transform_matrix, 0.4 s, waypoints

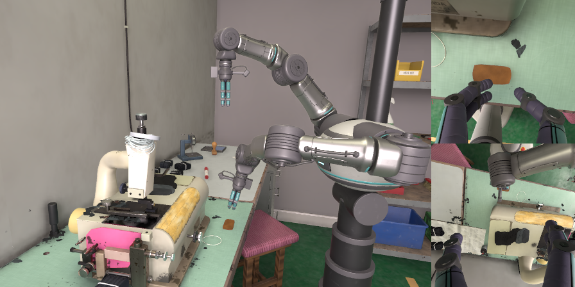R 377 -106 393, 0 0 -100, 0 100 0, 83, tips 0 -50 96, 8 49 97, -8 49 97. L 340 -117 66, 22 -8 -97, -23 -97 3, 22, tips 0 17 96, 8 -16 97, -8 -16 97. Camera 425 767 466, -3 -97 -22, -100 2 2
right matrix: -1.000 0.000 0.000 0.377 0.000 1.000 0.000 -0.106 0.000 0.000 -1.000 0.393; gripper: 0.083; thumb: 0.000 -0.050 0.096; index: 0.008 0.049 0.097; middle: -0.008 0.049 0.097
left matrix: 0.947 -0.231 0.222 0.340 -0.218 -0.973 -0.081 -0.117 0.234 0.028 -0.972 0.066; gripper: 0.022; thumb: 0.000 0.017 0.096; index: 0.008 -0.016 0.097; middle: -0.008 -0.016 0.097

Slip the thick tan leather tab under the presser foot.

left matrix: 0.968 -0.221 0.123 0.338 -0.209 -0.973 -0.098 -0.126 0.142 0.069 -0.987 0.059
